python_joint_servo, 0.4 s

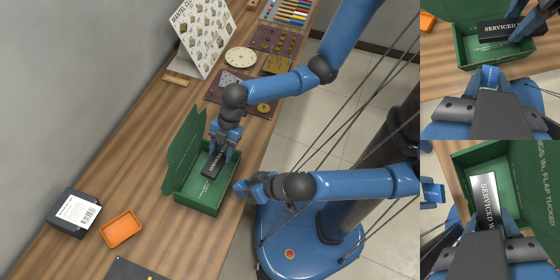R joints -30 5 96 11 -85 -35, 444 43 931, 13 30 -95, 91 -41 0, 50. L joints 7 -31 119 28 -58 -58, 366 159 933, 55 -34 -76, -64 -76 -13, 39. Torso joints 816. Base. Camera 445 617 1806, 3 -59 -81, -100 -7 1
right.servo_j([-0.522, 0.080, 1.672, 0.193, -1.481, -0.619])
right.gripper.move(0.050)
left.servo_j([0.115, -0.534, 2.078, 0.490, -1.013, -1.014])
left.gripper.move(0.039)
torso.move(0.816)
base.move(0.000, 0.000, 0.000)

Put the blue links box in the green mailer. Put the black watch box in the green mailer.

right.servo_j([-0.570, 0.182, 1.550, 0.210, -1.471, -0.673])
right.gripper.move(0.047)
left.servo_j([0.111, -0.536, 2.079, 0.487, -1.010, -1.010])
left.gripper.move(0.037)
